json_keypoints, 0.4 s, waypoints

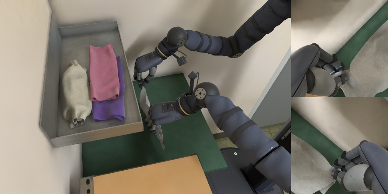R 550 -304 178, 15 1 -99, 99 2 15, 0, tips 21 49 121, 25 60 127, 5 48 123, -12 48 122, -28 50 109. L 560 -105 174, 14 -4 -99, -94 31 -15, 0, tips 19 -47 121, 24 -58 126, 4 -52 123, -12 -50 122, -27 -52 109. Camera 713 286 818, -18 -62 -76, -96 28 -1
{"right": {"points": [531.6, -305.0, 296.8, 539.8, -304.5, 176.7, 559.6, -304.0, 179.7], "thumb": [21.3, 49.2, 121.3], "index": [24.6, 60.2, 127.2], "middle": [4.7, 48.2, 122.7], "ring": [-12.3, 48.1, 121.7], "little": [-28.0, 49.9, 109.2]}, "left": {"points": [543.1, -99.3, 293.0, 550.6, -101.5, 172.8, 569.4, -107.7, 175.8], "thumb": [18.5, -46.7, 121.3], "index": [23.5, -58.2, 126.2], "middle": [4.4, -51.6, 123.4], "ring": [-12.3, -49.5, 121.7], "little": [-27.5, -51.6, 109.1]}}

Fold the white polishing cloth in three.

{"right": {"points": [531.5, -304.9, 296.7, 539.8, -304.4, 176.6, 559.5, -303.9, 179.6], "thumb": [19.7, 72.7, 107.9], "index": [19.3, 35.2, 116.7], "middle": [4.6, 45.0, 120.9], "ring": [-12.3, 48.0, 121.7], "little": [-27.9, 49.9, 109.2]}, "left": {"points": [543.0, -99.3, 293.0, 550.6, -101.5, 172.8, 569.3, -107.8, 175.7], "thumb": [19.5, -71.5, 107.3], "index": [19.3, -36.7, 116.8], "middle": [4.7, -46.0, 120.3], "little": [-27.0, -52.4, 109.0]}}
